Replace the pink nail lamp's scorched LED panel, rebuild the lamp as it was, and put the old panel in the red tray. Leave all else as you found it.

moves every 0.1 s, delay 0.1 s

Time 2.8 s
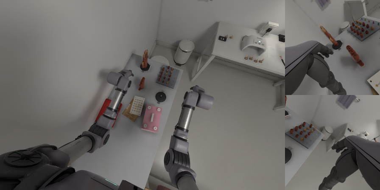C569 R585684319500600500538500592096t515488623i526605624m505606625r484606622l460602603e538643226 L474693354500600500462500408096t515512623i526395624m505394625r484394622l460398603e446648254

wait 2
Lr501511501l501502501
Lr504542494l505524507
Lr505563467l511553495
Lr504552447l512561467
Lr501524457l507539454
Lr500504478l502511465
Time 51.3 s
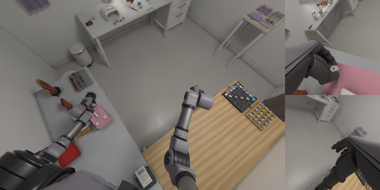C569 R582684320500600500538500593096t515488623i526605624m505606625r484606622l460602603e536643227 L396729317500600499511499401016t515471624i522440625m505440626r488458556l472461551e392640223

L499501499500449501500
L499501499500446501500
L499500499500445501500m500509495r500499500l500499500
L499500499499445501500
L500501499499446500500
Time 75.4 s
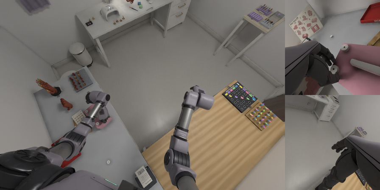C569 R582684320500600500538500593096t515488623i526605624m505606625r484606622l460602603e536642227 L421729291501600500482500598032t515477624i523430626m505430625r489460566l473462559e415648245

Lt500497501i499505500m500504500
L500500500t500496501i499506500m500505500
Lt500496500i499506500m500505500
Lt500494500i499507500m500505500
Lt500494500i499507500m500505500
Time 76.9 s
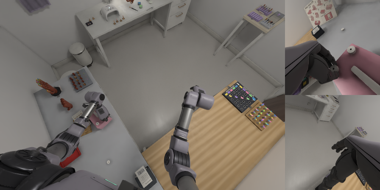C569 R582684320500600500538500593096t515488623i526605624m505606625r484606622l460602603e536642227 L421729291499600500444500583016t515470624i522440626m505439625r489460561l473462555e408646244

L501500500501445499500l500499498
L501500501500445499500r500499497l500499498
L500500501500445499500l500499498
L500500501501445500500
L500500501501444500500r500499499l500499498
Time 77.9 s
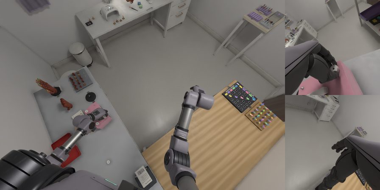C569 R582684320500600500538500593096t515488623i526605624m505606625r484606622l460602603e536642227 L421729292501600499442500419016t515470625i522440626m505439625r488458556l472460551e390636209

L499500501501462501500
L499500501501462501500
L499500501501462501500
L499500500500458500500
L499500500500452500500
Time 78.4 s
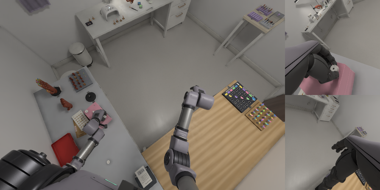C569 R582684320500600500538500593096t515488623i526605624m505606625r484606622l460602603e536642227 L421729292500600500509500400016t514470625i522440626m505439625r488457556l472460551e406641199

L498500500500447501500
L498500500500445501500
L498500500500444501500
L498500500500445501500
L499500499500446500500
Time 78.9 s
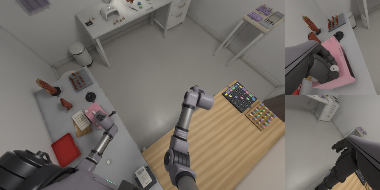C569 R582684320500600500538500593096t515488623i526605624m505606625r484606622l460602603e536643227 L421729292500600500588500453016t514470625i522440626m505439625r488457556l472460551e425648205

L499500499499445500500
L499500499499445500500
L499500499499445500500
L499500499499449500500
L500500499498458500500
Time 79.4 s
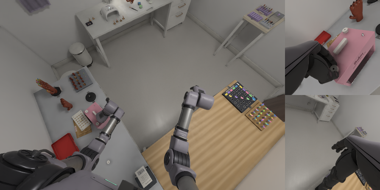C569 R582684320500600500538500593096t515488623i526605624m505606625r484606622l460602603e536643227 L421729292500600501587500550016t514470625i522440626m505439625r488457556l472460551e433652227

L500500499499472500500
L500500499499487499500t502486496i499509497
Lt502489497i499508497m500504498
Lt502488497m500505498
L500500500500500500500t502486496i499509497
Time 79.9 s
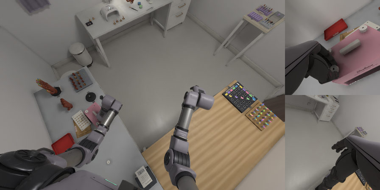C569 R582684320500600500538500593096t515488623i526605624m505606625r484606622l460602603e536643227 L421729292500600500565500576016t514471625i522440626m505439625r488457556l472460551e430652236

Lt502484495m500506497
Lt502483495i499510497
Lt501492498i500505499m500503499
Lt500501500i500501500m500500501
Li500499500m500499500
Lt500501500
Li500499499m500499499
Lt500501500i500499500m500499500
L500500500500508500500t500505500i501495500m500495500
L500500500500521500500t501508499i501489499m500492500r500502505l500501504
L500501499500535500500t501505500i501491499r500501505
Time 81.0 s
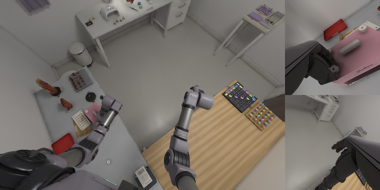C569 R582684320500600500538500593096t515488623i526605624m505606625r484606622l460602603e536642227 L421729292500600500568500573022t514474625i522437626m505436625r488457556l472460551e431652236

L501501500501547500500t501500500i500495500r500500507l500501504
L500500500501552500500m500499500r500501506l500501505
L500499500500555500500i500501500
L500499500501555500500r500501503l500501504
L501500500501556500500
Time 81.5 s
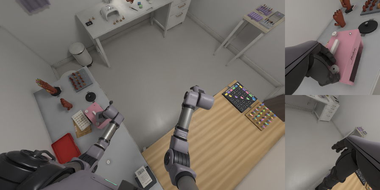C569 R582684320500600500538500593096t515488623i526605624m505606625r484606622l460602603e536642227 L421729292500600499600500500033t515477625i523429626m505430625r489460565l473462558e432651218

L501500500501556500500
L500499501501556500500
L500499500501555499500
L501500499501554499500
L501499500501551499500
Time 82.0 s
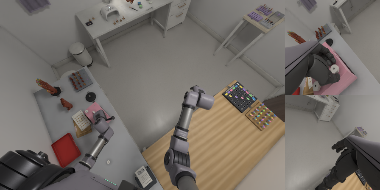C569 R582684320500600500538500593096t515488623i526605624m505606625r484606622l460602603e536642227 L421729292499600499551499414032t515477625i523430625m505430625r489460566l473462560e417645200

L500499500501545499500
L500499501501540499500
L499500500500537499500
L500499500500537500500
L500499500500538500500
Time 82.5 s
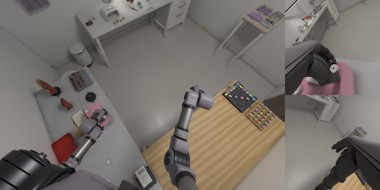C569 R582684320500600500538500593096t515488623i526605624m505606625r484606622l460602603e536642227 L421729292500600500472500404032t515477625i523430625m505430625r489460566l473462560e400639201

L500500499499540499500
L500500500499543499500
L501499501500546499500
L501499500499550499500
L500498500499553500500
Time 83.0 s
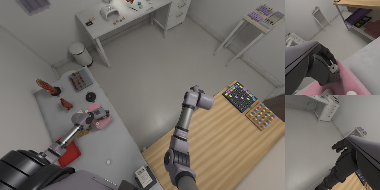C569 R582684320500600500538500593096t515488623i526605624m505606625r484606622l460602603e536643227 L421730292499600501413500450032t515477625i523430625m505430625r489460566l473462560e385635217

L500498500499556500500
L499499500499556500500
L499500500498555500500
L499500500498556500500
L500500500499556501500
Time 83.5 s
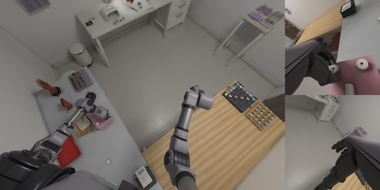C569 R582684320500600500538500593096t515488623i526605624m505606625r484606622l460602603e536643227 L421729291500600501411499546032t515477625i523430625m505430625r489460566l473462560e393641236

L499500500499552502500
L500499499499545502500
L500499500499534502500
L499499500499518502500
hold
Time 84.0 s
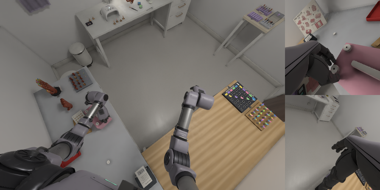C569 R582684320500600500538500593096t515488623i526605624m505606625r484606622l460602603e536643227 L421729291501600501478499597032t515477625i523430625m505430625r489460566l473462560e413648244

L499500500
hold
Lt500497500i500502500m500502500
Lt500495500i500504500m500505500
Lt500495500i500504500
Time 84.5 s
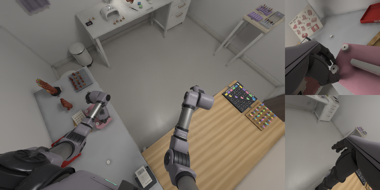C569 R582684320500600500538500593096t515488623i526605624m505606625r484606622l460602603e536642227 L421729291500600500482500598031t515476625i523430625m505430625r489460566l473462560e415648245

Lt500495500i500505500m500505500
Lt500495500i500505500m500505500
Lt500501500i500505500m500505500
Li500505500m500505500
Lt500501499i500501500m500505500
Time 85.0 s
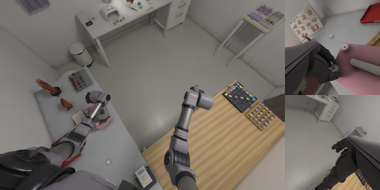C569 R582684320500600500538500593096t515488623i526605624m505606625r484606622l460602603e536642227 L421729292500600500482500598019t515471625i522437625m505438625r489460566l473462560e415648245

Lt500493499i500501500m500500499
Lt501487497i500503499m500502499r500500498l500500498
Lt501485496i500505498m500503498r500500497
Lt501488497l500500497
L500500499500496500500m500505498r500500497
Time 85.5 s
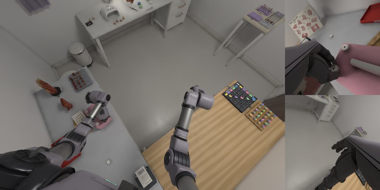C569 R582684320500600500538500593096t515488623i526605624m505606625r484606622l460602603e536643227 L421729292500600500482500598017t515470624i522438625m505439625r489460564l473462558e415648245

L500500499500484500500t501488497i500506498r500500497l500500498
L500500499500470499500l500500498
L500500499500457499500t502486496i499506498m500505498r500500497l500500498
L500500500500448500500t502485496i499507498m500506498l500500498
L501500500500445499500r500499497l500499498
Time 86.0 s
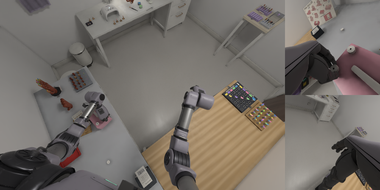C569 R582684320500600500538500593096t515488623i526605624m505606625r484606622l460602603e536643227 L421729291499600500445499583016t514470624i522438625m505440625r489460560l473462555e405646243

L501500500500445499500l500499498
L501500500500444499500t503485496m500506497r500499498l500499498
L501500500501444499500
L500500500501443499500
L500500500501445500500r500499499l500499499
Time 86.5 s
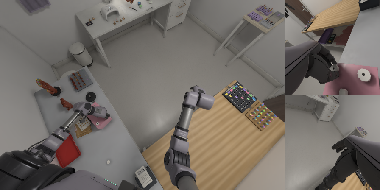C569 R582684320500600500538500593096t515488623i526605624m505606625r484606622l460602603e536642227 L421729292499600499400499497016t515470624i522438625m505440625r488459557l473461552e386637228

L500500500501450500500
L500500500502452500500
L500500501502455500500
L500500501501459501500
L500500501501461501500
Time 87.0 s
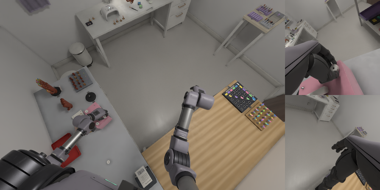C569 R582684320500600500538500593096t515488623i526605624m505606625r484606622l460602603e536642227 L421729292500600499442499419016t515469624i522438625m505440625r488458556l472460551e391637207

L500500501501463501500
L500500501501463501500
L500500501501461501500
L500500501501454501500
L499500501501449500500
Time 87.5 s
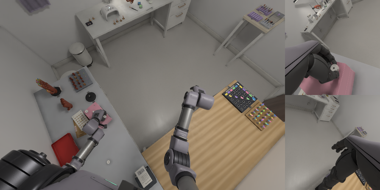C569 R582684320500600500538500593096t515488623i526605624m505606625r484606622l460602603e536642227 L421729292500600499509499400016t516469624i522438625m505440625r488458556l472460551e408642199

L499500501501445500500
L499500501500444501500
L499500501499444501500
L499500501500445501500
L499500500500444500500
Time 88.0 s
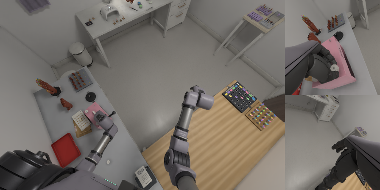C569 R582684320500600500538500593096t515488623i526605624m505606625r484606622l460602603e536642227 L421729292500600500588500452016t515470625i522438625m505440624r488458556l472460551e426649207

L499500500499444500500
L499500500498444500500
L499500500498447500500
L499500500499453500500
L499500500499464500500
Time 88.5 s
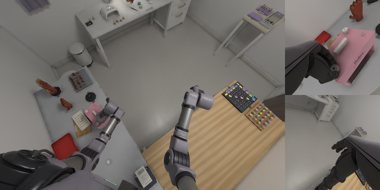C569 R582684320500600500538500593096t515488623i526605624m505606625r484606622l460602603e536643227 L421729292500600501587500550016t515470624i522438625m505440624r488458556l472460551e433652229

L499500500499479499500
hold
hold
Lt502489497i500506498m500504499
Lt500496499i500502499m500501499
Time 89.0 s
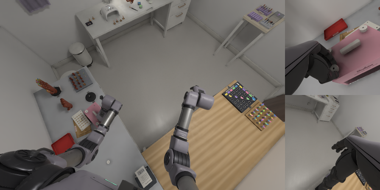C569 R582684320500600500538500593096t515488623i526605624m505606625r484606622l460602603e536643227 L421729292500600500565500576016t515470624i522438625m505440625r488458556l472460551e430652236

Lt500501500i500499500m500499500
hold
Li500499500m500499500
L499500500500502500500t500501500i500499500m500499500
L499500500500514500500t500503500i500497500m500497500
L500500500500528500500t501506500i501493500m500492500r500501503l500501502
L501500499500541500500m500491500r500501505l500501504
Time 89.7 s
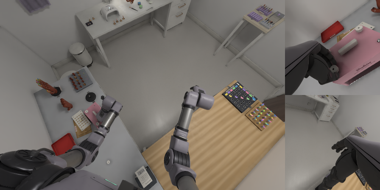C569 R582684320500600500538500593096t515488623i526605624m505606625r484606622l460602603e536643227 L420729292500600500575500566023t514474625i522435625m505437625r488458556l472460551e431652235

L501500500500550500500t500502499m500494500r500501505l500502506
L500501499500554501500r500501506l500501505
L500500500501556501500t500499500r500501505l500501504
L501500500501555500500r500501504
L501500500501556499500
